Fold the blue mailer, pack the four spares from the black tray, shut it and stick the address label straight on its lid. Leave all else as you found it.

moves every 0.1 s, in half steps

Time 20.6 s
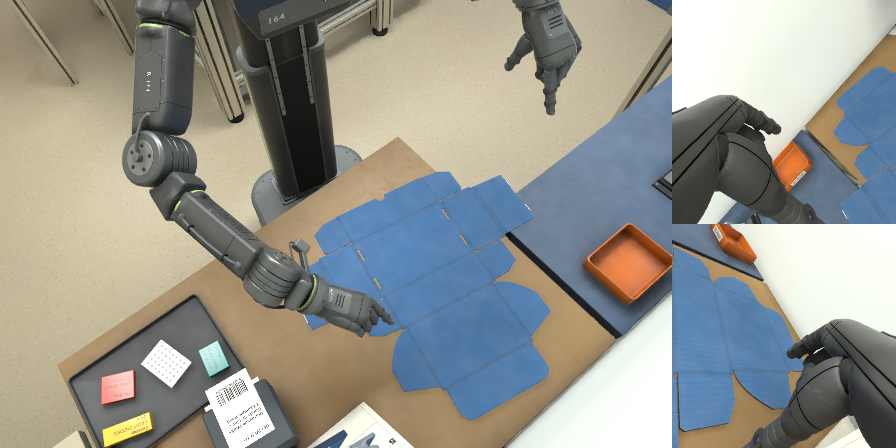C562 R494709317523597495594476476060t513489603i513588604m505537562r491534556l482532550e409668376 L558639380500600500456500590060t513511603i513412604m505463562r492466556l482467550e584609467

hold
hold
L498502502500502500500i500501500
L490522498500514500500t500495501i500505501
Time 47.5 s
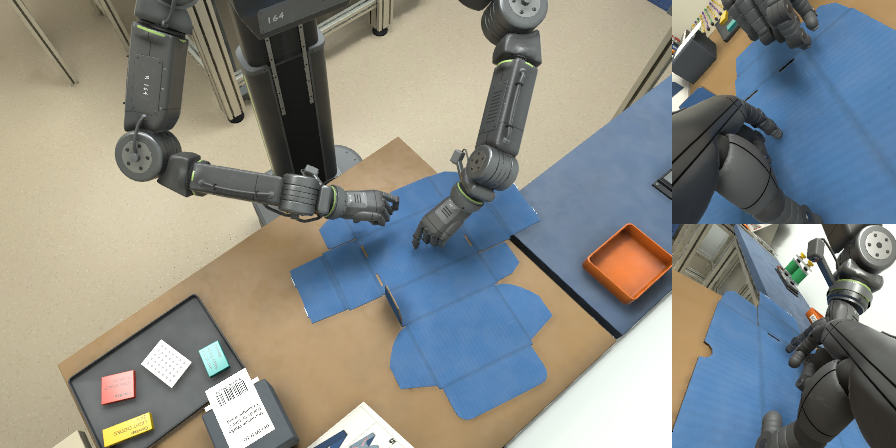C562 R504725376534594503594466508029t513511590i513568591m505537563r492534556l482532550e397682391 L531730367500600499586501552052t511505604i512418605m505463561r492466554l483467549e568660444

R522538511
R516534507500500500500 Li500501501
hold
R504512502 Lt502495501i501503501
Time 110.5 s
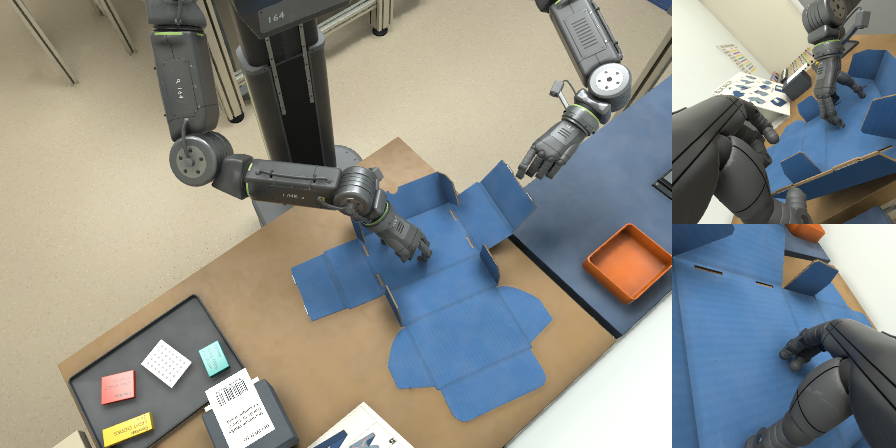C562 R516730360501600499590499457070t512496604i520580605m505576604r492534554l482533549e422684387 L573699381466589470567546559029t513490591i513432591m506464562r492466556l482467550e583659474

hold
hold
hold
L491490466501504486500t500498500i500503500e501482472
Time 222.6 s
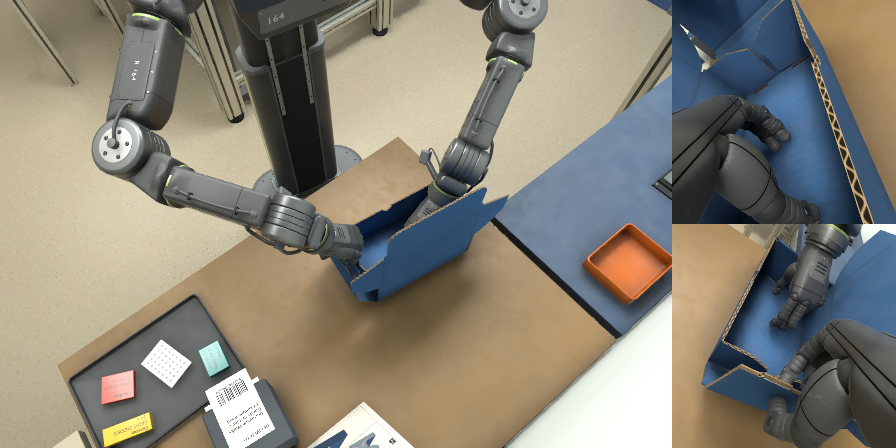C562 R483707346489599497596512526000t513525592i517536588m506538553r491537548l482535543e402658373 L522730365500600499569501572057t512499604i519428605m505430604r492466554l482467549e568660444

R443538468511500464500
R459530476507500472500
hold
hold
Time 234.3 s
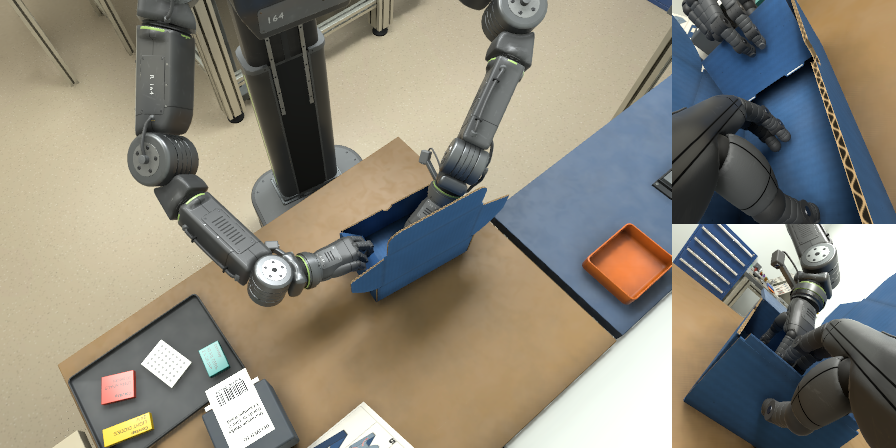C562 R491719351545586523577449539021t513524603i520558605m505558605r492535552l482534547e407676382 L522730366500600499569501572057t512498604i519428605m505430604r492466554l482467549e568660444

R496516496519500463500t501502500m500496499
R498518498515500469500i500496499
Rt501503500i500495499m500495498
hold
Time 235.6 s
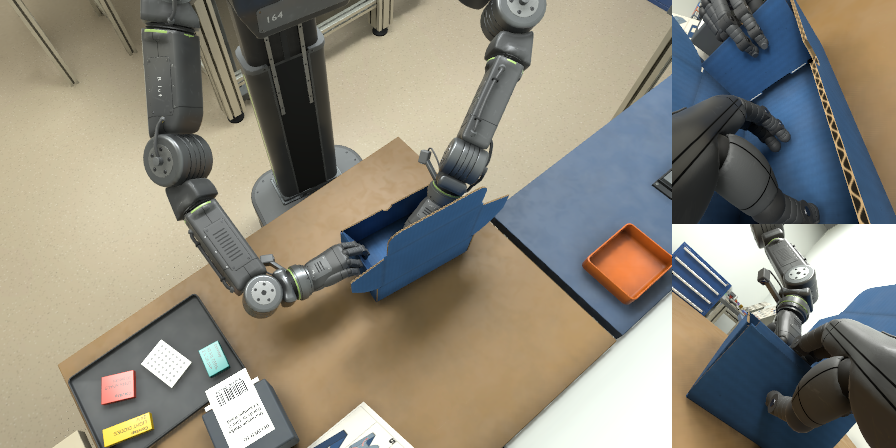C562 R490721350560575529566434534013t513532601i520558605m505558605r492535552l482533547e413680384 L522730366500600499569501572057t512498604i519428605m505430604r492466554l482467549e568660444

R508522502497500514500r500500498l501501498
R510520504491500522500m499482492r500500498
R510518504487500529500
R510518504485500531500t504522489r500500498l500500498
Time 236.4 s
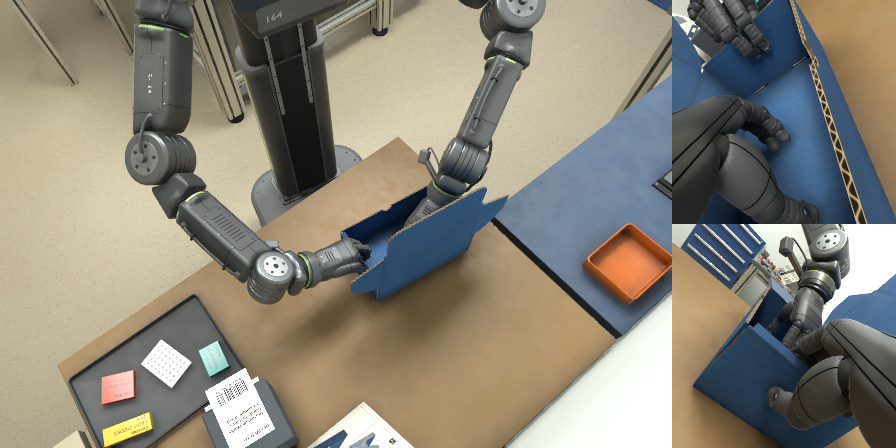C562 R490721350537592516582460542004t514535601i519551604m505552603r492534547l482534543e407675381 L522730366500600499569501572057t511498604i518428605m505430604r492466554l482467549e568660444

R510524506491500528500
R510524506t503524487m499486494r499502501
R508526506499498514500t503525486i497485494m498485493
R508526506
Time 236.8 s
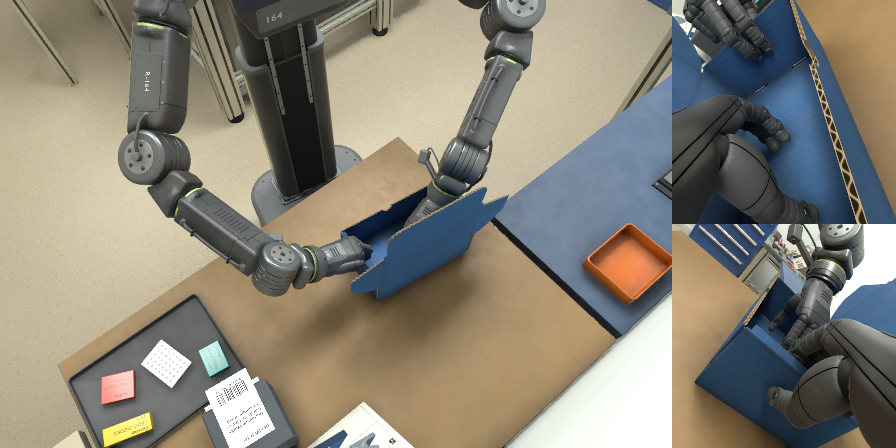C562 R490721350529595511585469542003t514535602i519550604m505551604r492535544l482535543e406672379 L522730366500600499569501572057t511499604i518428605m505430604r492466554l482467549e568660444

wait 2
R506522504
R504516502
R504510502
R504504502
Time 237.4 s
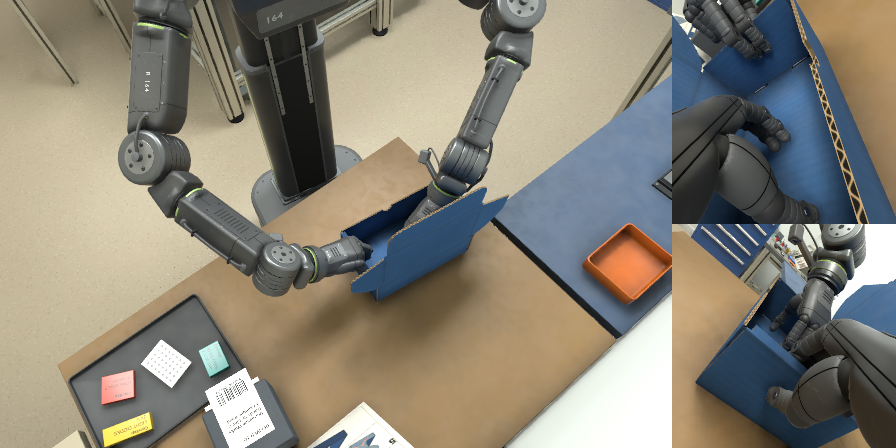C562 R490721350528595512585469543003t514535602i518551605m505551604r492535544l482535543e406672379 L522730366500600499569501572057t512499604i519428605m505430604r492466554l482467549e568660444

R504500502
R504498502502498504500
hold
hold
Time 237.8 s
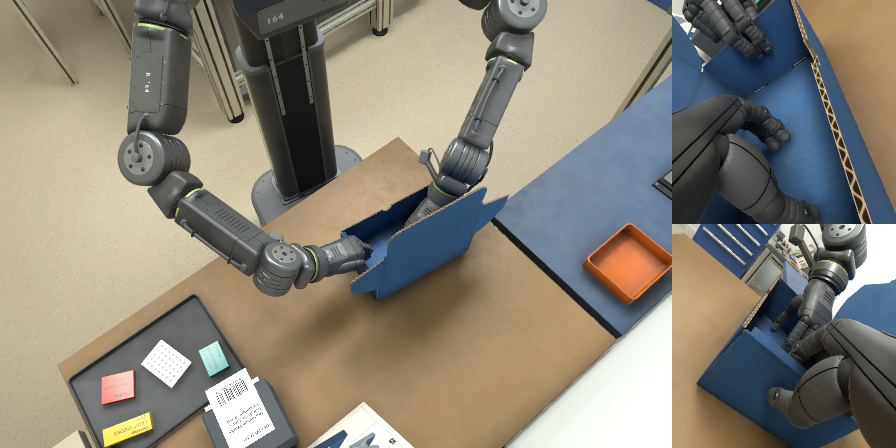C562 R490720350527595513585470543003t513535602i518551605m504551604r492535544l482535543e406672379 L522730365500600499569501572057t512499604i519428605m505430604r492466554l482467549e568660444

hold
R506506502500498504500
R506512502498498506500
R506518502
R506524502498500508500
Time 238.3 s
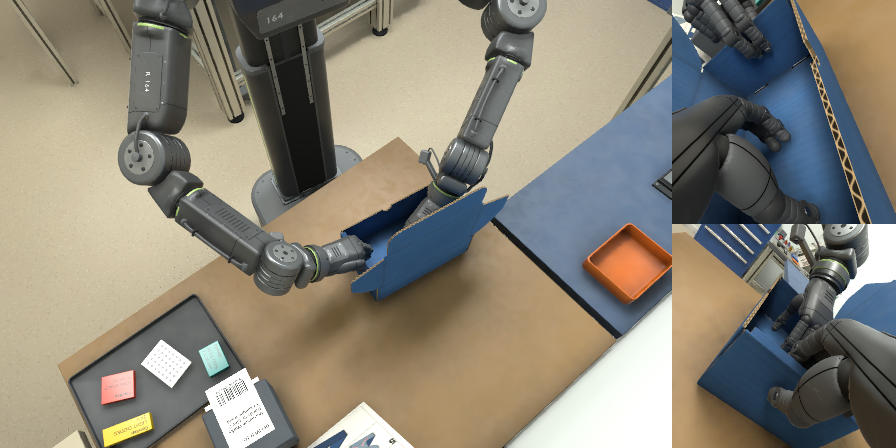C562 R490720350526596512586471543003t513535602i518551605m504551604r492535544l482535543e406672379 L522730366500600499569501572057t512499604i519428605m505430604r492466554l482467549e568660444

R506528502498500508500
R506532502498498510500
R506532502498498510500
R506532502500498512500
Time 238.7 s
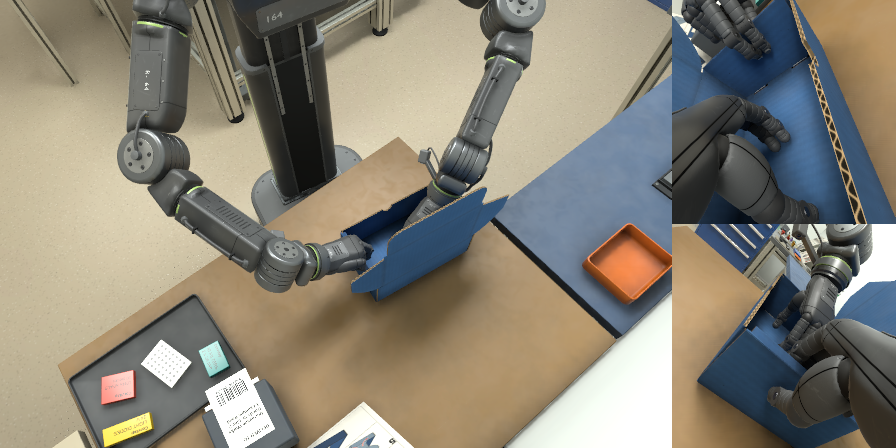C562 R490721350525596509586474543003t513535602i518551605m504552604r492535544l482535543e406671379 L522730366500600499569501572057t511498604i518428605m505430604r492466554l482467549e568660444

hold
hold
hold
hold
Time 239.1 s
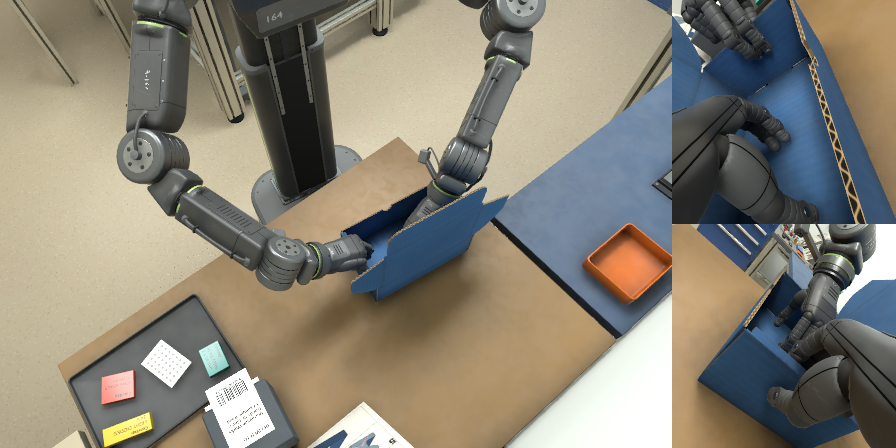C562 R490721350523597508587476543003t513535602i518551605m504552604r492535544l482535543e406671378 L522730366500600499569501572057t511498604i518428605m505430604r492466554l482467549e568660444

R504534502502498508500
R504536502502498510500t503521490i500486495m500486494
R506538502501498514500t502518491i500488495m500488494
R506538502501498516500t502516493i500489496m500489495
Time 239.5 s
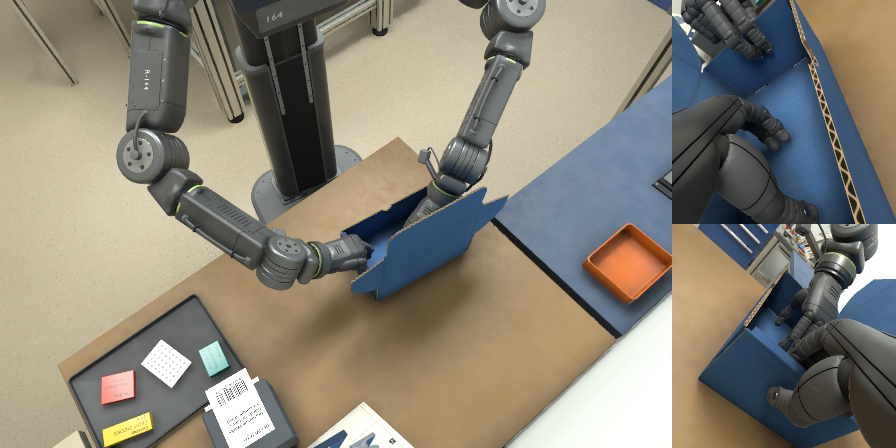C562 R490721350522597507587477544003t513535602i520551605m505552605r492535544l482535542e406671378 L522730366500600499569501572057t511498604i518428605m505429604r492466554l482467549e568660444

R506540502501498516500t502515493i498490496
R506540502501498514500t501514494m499490496
R504540502502498512500i498491497
Rt501513495
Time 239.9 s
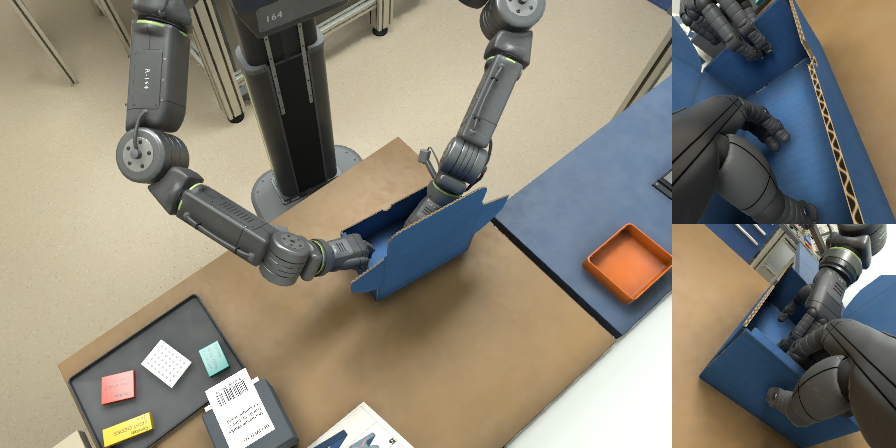C562 R490721350518598505588482544004t514535602i519551605m505552605r492535543l482535542e406670378 L522730366500600499569501572057t511498604i518428605m505429604r492466554l482467549e568660444

hold
Rt501512495m500491496
hold
Ri499491497
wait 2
R506530502508498504500t500506498i499496499m500495499r500501502
R506522502510498498500t499500500i499500500m500499500r500500499
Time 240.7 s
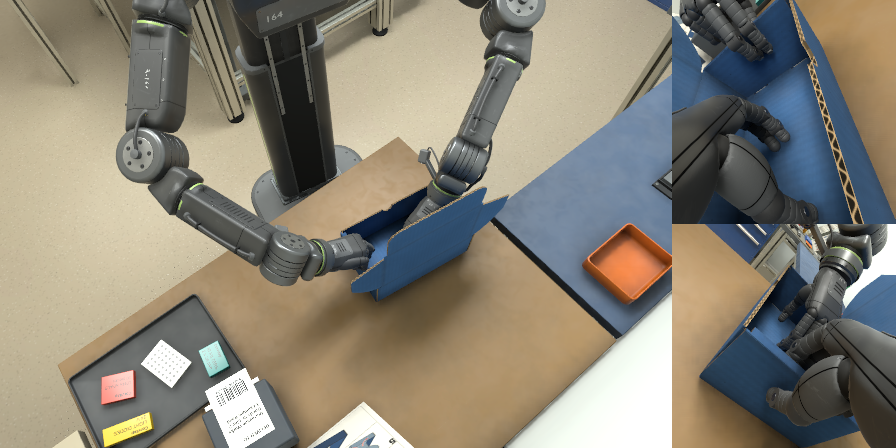C562 R490721350518598505588481544005t514534603i519552605m506552605r492535543l482535542e406670378 L522730366500600499569501572057t511498604i518428605m505429604r492466554l482467549e568660444

R506514502512498496500t500499500i500501500m500501500r499500500
R506504502510498496500t500499500i500502500m500502500r499500500
R504492502t500499500i500503500m500503500r500500501
R504480502504498502500t500498500i500504500m500504500
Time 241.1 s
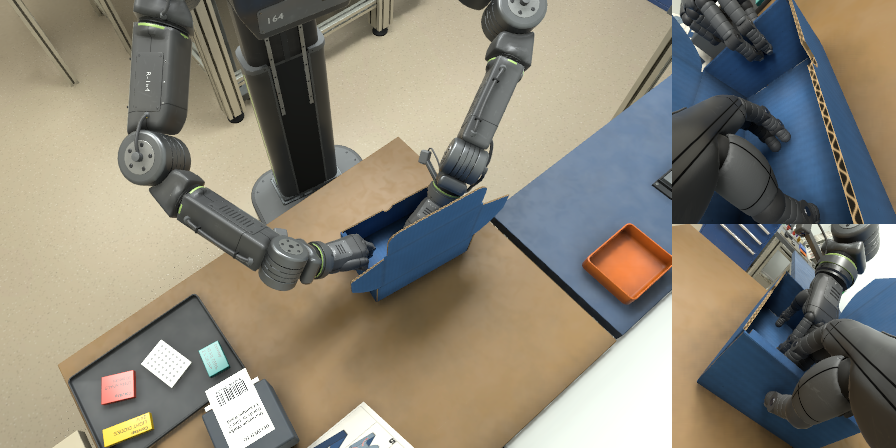C562 R491720350521597509587477544011t513530603i519554605m506554605r492534543l482535543e406671378 L522730366500600499569501572057t512499604i519428605m505430604r492466554l482467549e568660444

R504464502502500504500t500495500m500502500r500500503l500500501
R504450500500500504500e491470486
R502446500t501497499
R496446494500500502500t500499500
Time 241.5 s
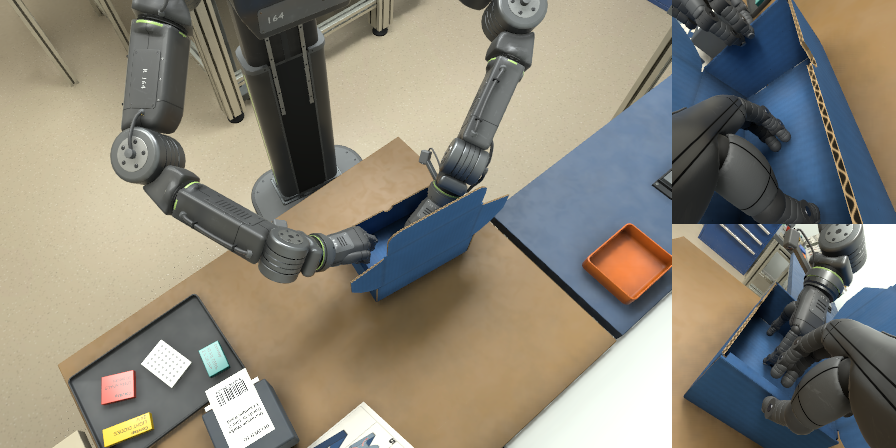C562 R491712350519598509587479544018t513526603i519556605m506556605r492534545l481535544e405667376 L522730366500600499569501572057t512499604i519428605m505430604r492466554l482467549e568660444

R473448475500508502500r500500502l501499502
R446450448500516500500t499498501m500501500r500501505
R423452431500522500500r500499505l501497503
R417454421500526500500t500497501r500499507l501498503
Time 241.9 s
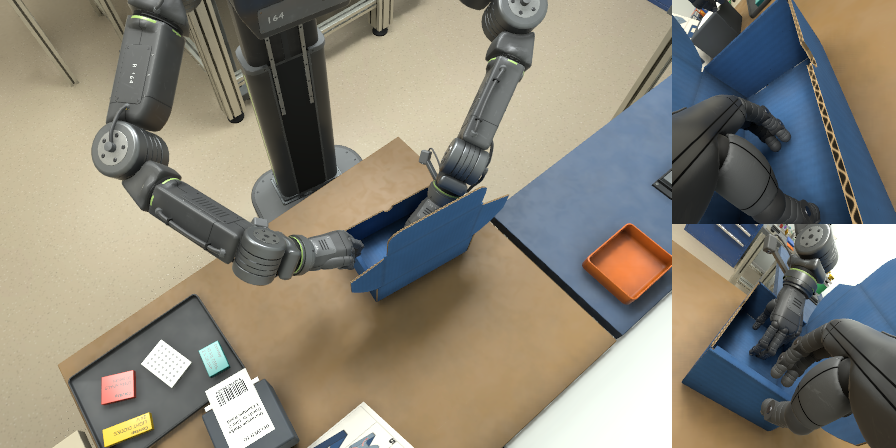C562 R483704343520598507591479536020t513524604i519556605m506557605r492534550l482533546e399663376 L522730366500600499569501572057t512499604i519428605m505430604r492466554l482467549e568660444

R424458413500524500500t500498501r500499504
R444462404500522500500
R482476395r500500502l500500501
R520488391500508502500l500500501
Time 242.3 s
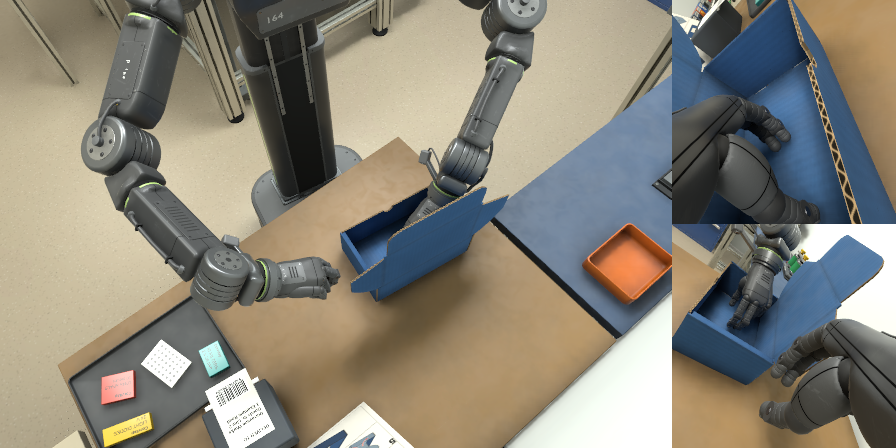C562 R475698327521598505594478526022t513522605i519556605m506557605r492533554l482532548e398659374 L522730366500600499569501572057t512499604i519428605m505430604r492466554l482467549e568660444

R552496408i501500500l500500501
R573500437500502502500r500501501
R585500480l500501501
R587502512e556492496
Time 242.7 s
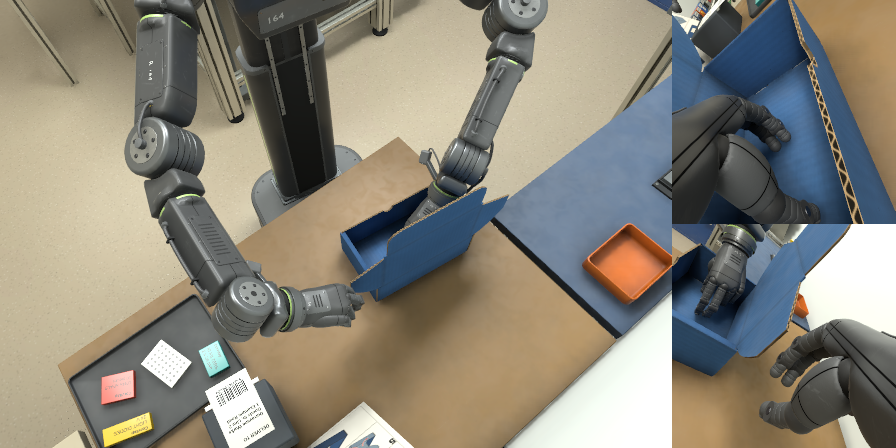C562 R486698318520598506595479525022t513522605i520556605m506557605r492534555l482532549e418655370 L522730365500600499569501572057t512499604i519428605m505430604r492466554l482467549e568660444

R565502521r500500501
R539502516
hold
R504502502
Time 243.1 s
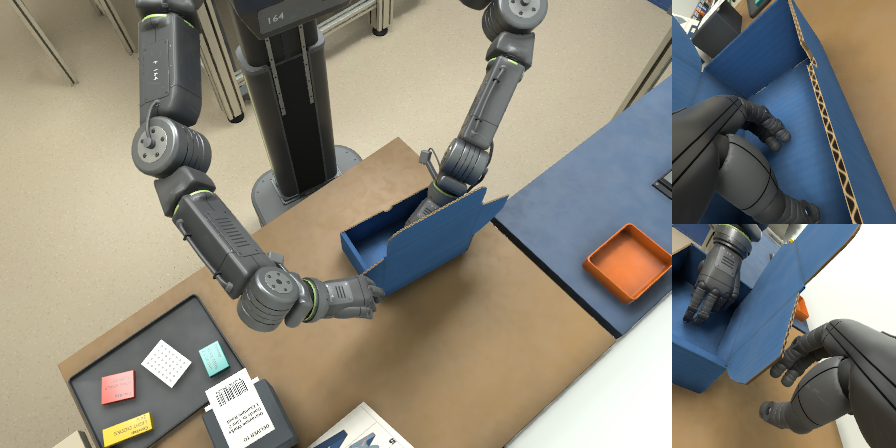C562 R492698321520598505595479525022t513522605i520556605m506557605r492534556l482533550e421655370 L522730365500600499569501572057t512499604i519428605m505430604r492466554l482467549e568660444

hold
hold
R489502516500504498500
R479502533500508498500
R472502545500516496500
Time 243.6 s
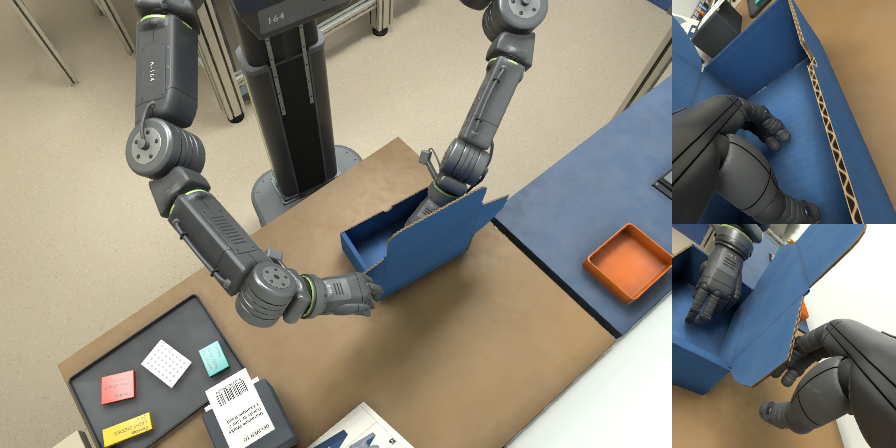C562 R491698323520598505595479523022t513522605i520556605m506557605r492534556l482533550e416656370 L522730365500600499569501572057t512499604i519428605m505430604r492466554l482467549e568660444

R470502549502526494500
R476504549502532492500
R482504549502536492500
R490502552502538492500
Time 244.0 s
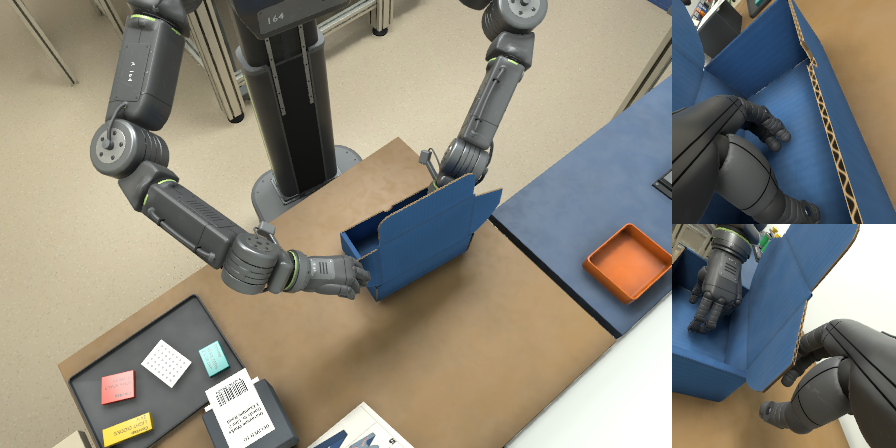C562 R487698330524597501597476507021t513522605i520556605m506557605r492534556l482533550e399660374 L522730365500600499569501572057t512499604i519428605m505430604r492466554l482467549e568660444

R494502554502538492500i500501500
R502502560502538490500
R513502564502538490500
R525502565500538490500e467496513
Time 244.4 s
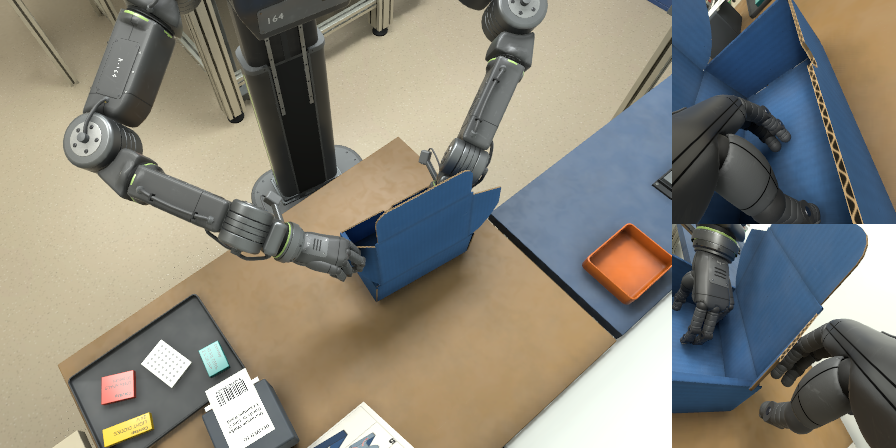C562 R486699339528596495595472486021t513522605i519556605m506557605r492534556l482533550e388660378 L522730365500600499569501572057t512499604i519429605m505430604r492466554l482467549e568660444

R537502565500540492500i501502501
R550502558498538492500
R560500548498538492500
R563500533496538492500
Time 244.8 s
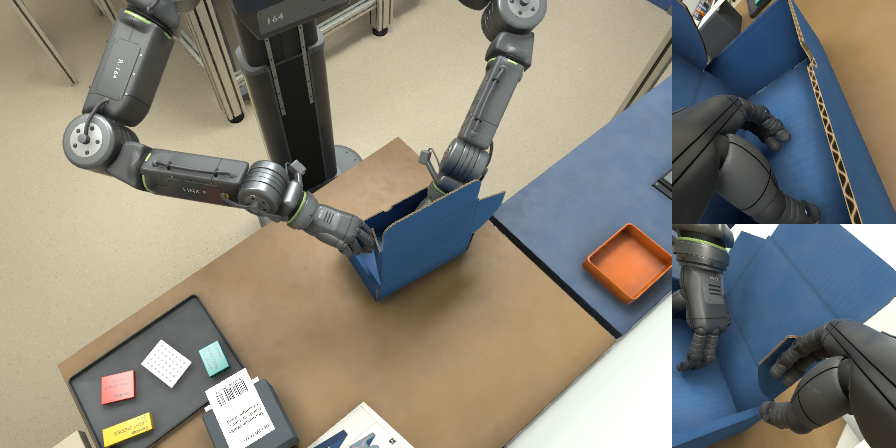C562 R493699349530595488588468466022t513522605i520557606m505556605r492534556l482533550e388663380 L522730365500600499569501572057t512499604i519429605m505430604r492466554l482467549e568660444

R563500521496538492500
R556500510496536492500i500499500
R548500500496532494500
R542502490498526496500
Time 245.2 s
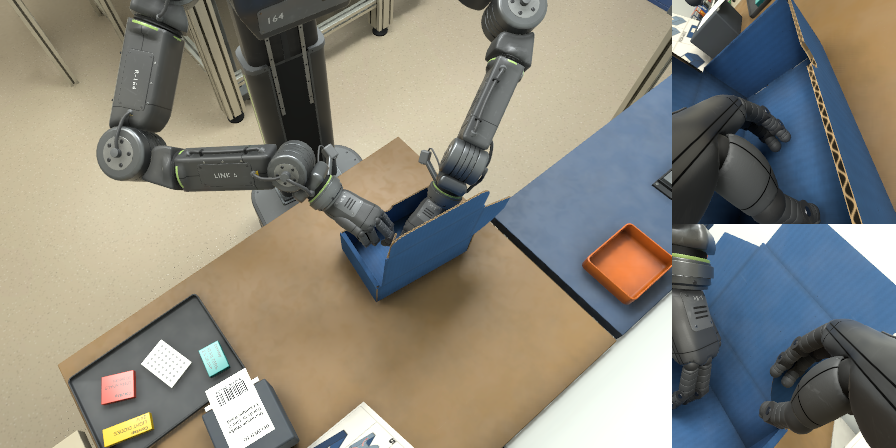C562 R502698351531593481578463450022t513522605i520557606m505556605r492534556l482533550e396673383 L522730365500600499569501572057t512499604i519428605m505430604r492466554l482467549e568660444

R539502478498518498500
R533504475
R527502473
R517502481
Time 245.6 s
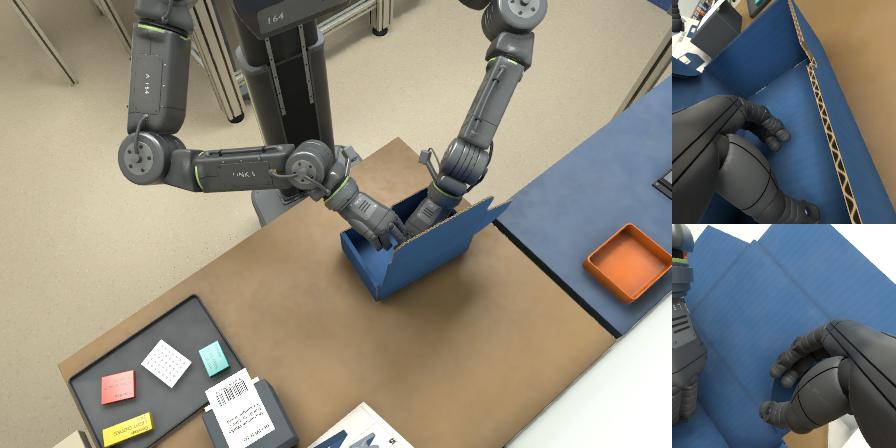C562 R507698348530593478574462444021t513522605i520557606m506556605r492534556l482533550e403676383 L522730366500600499569501572057t512498604i519428605m505430604r492466554l482467549e568660444

Rm499501501
Rm499502501
hold
hold
Rm500502501
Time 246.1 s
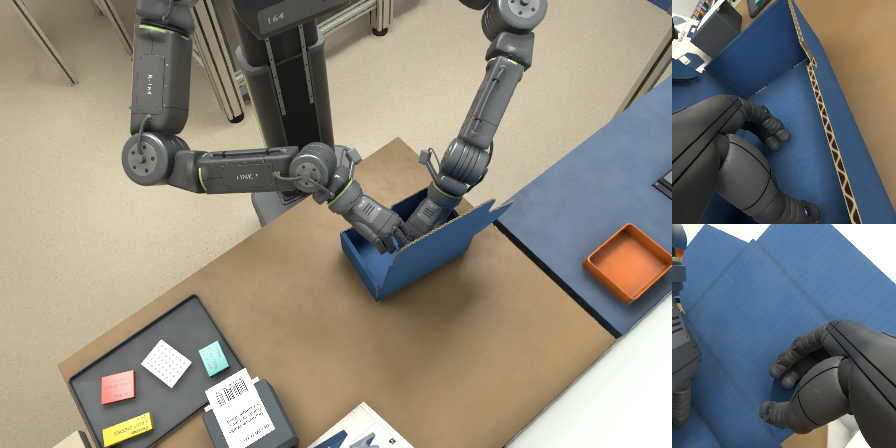C562 R508698347530593477574462444021t513522605i520557606m505556605r492534556l482533550e404676382 L522730366500600499569501572057t512498604i519428605m505430604r492466554l482467549e568660444

R500502496
Rm500503501
hold
R502502496m500502500
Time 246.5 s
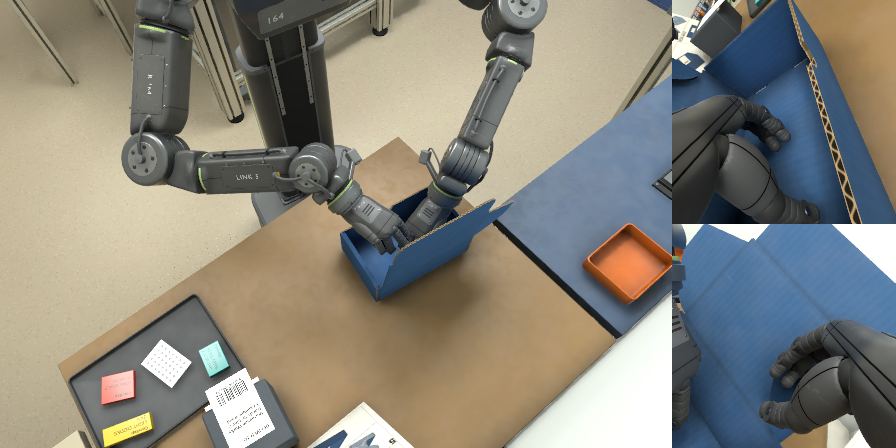C562 R508698347530593477574462444022t513522605i520557606m505557606r492534556l482533550e404676382 L522730366500600499569501572057t512498604i519428605m505430604r492466554l482467549e568660444

hold
hold
Rm501502500
hold
R484500507500494502500t500495500i500505500m501507500
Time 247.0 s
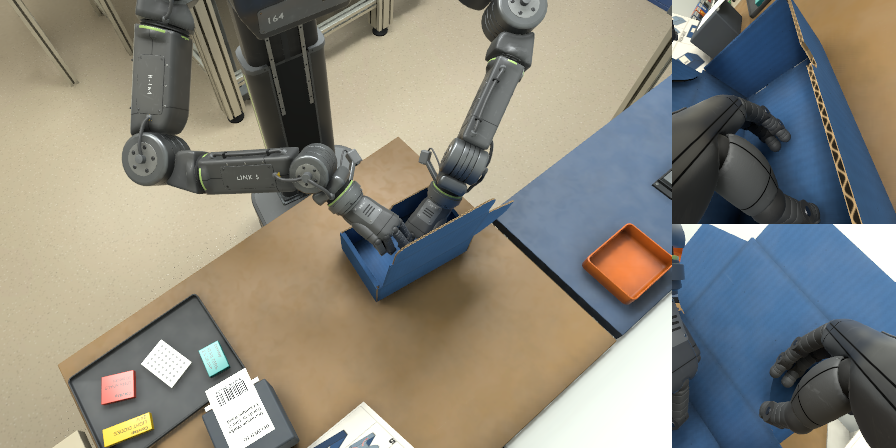C562 R509699347530593477574462444022t513522605i520557606m505557605r492534556l482533550e405676382 L522730366500600499569501572057t512498604i519428605m505430604r492466554l482467549e568660444

R455500522502482504500t500490500i500510500m500514500
R436500545504476506500t500485500i500515500m500521499e422462499
R433502567508478510500t500487500i500512500m500520498
R450504590511490514500m500515498 L502514506
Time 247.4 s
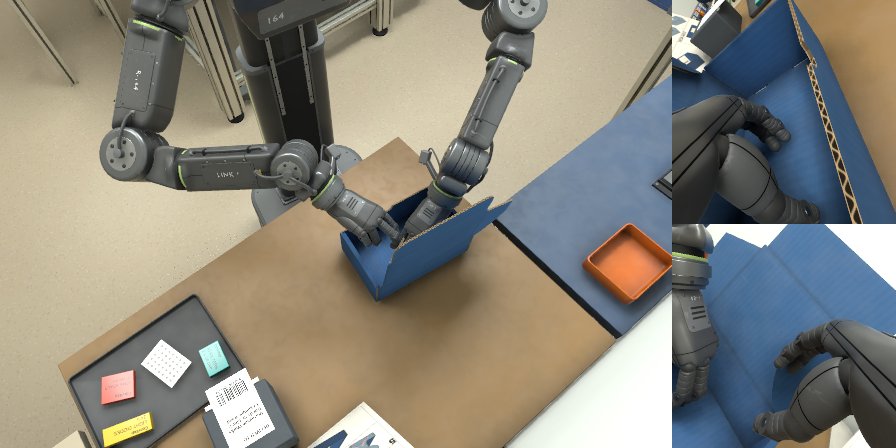C562 R500698353530594481580465451051t513509605i520570606m506575605r492534556l482533550e395672382 L522730365500600499569501572057t512498604i519428605m505430604r492466554l482467549e568660444

R470506607513502517500i500503499 L504492508
R488506599511510518500m499501500 L510456510
R495502568m499493502 L516414511500498500500l500500501e535448515
R501502532506504510500m500491502 L527380519t500500501i500499500r500500501
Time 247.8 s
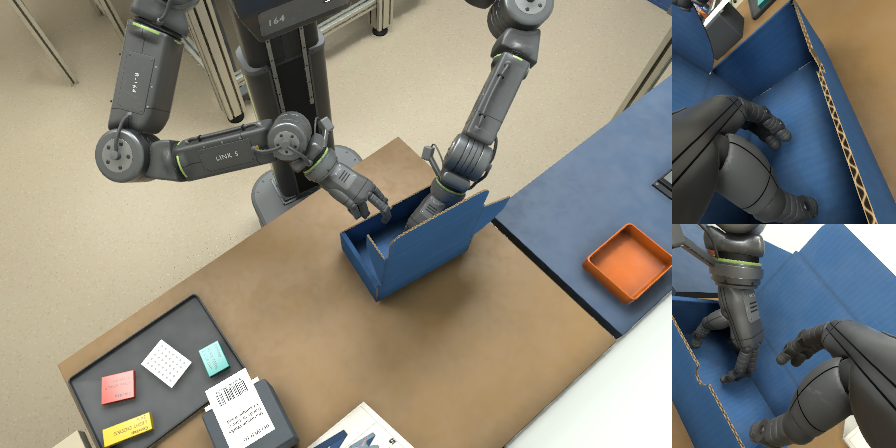C562 R497699367521597486581475448059t513505605i520573605m505581604r492534556l482533550e393674384 L524725366500600500569500572054t513494604i520428605m505427605r492466554l482467549e571657445

R506508502506496512500 L535372533500498500500t500501500i500499500l500500501
R513514483509492516500m500496500 L550390552502498500500
R519518473511490518500 L569418573
R523520471511490520500 L567450573
